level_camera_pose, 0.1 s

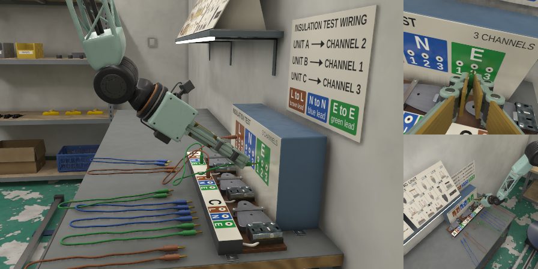R 90 262 822, 80 57 20, 25 -1 -97, 11. Base. Camera 404, 0 24 97, 100 -1 0
R522565456580557520525499403011 B500500500

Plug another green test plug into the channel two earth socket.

R523565456580557520525500403000
